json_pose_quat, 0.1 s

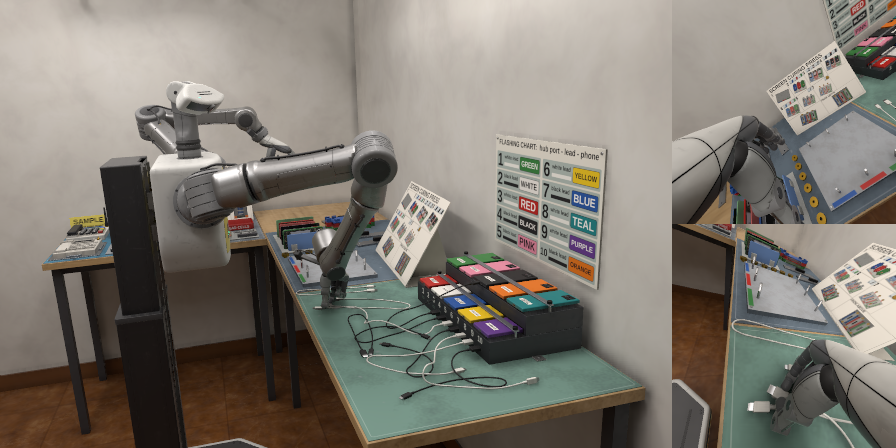R 400 -28 4, -18 -1 -98, 58 81 -11, 3, tips 17 36 122, 19 63 124, 7 47 73, -11 43 65. L 356 449 333, 0 0 -100, -100 0 0, 104, tips 9 10 133, 25 -112 135, 6 -113 135, -11 -113 131. Base. Camera 86 -1536 633, 22 95 -24, 97 -24 -5
{"right": {"position": [0.400, -0.028, 0.004], "rotation": [0.085, -0.311, -0.946, 0.031], "gripper": 0.003, "thumb": [0.017, 0.036, 0.122], "index": [0.019, 0.063, 0.124], "middle": [0.007, 0.047, 0.073], "ring": [-0.011, 0.043, 0.065]}, "left": {"position": [0.356, 0.449, 0.333], "rotation": [0.001, 0.707, -0.707, -0.001], "gripper": 0.104, "thumb": [0.009, 0.010, 0.133], "index": [0.025, -0.112, 0.135], "middle": [0.006, -0.113, 0.135], "ring": [-0.011, -0.113, 0.131]}, "base": [0.000, 0.000, 0.000]}

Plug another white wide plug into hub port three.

{"right": {"position": [0.400, -0.028, 0.010], "rotation": [0.085, -0.311, -0.946, 0.030], "gripper": 0.000, "thumb": [0.017, 0.042, 0.120], "index": [0.019, 0.058, 0.121], "middle": [0.007, 0.047, 0.072], "ring": [-0.011, 0.044, 0.064]}}
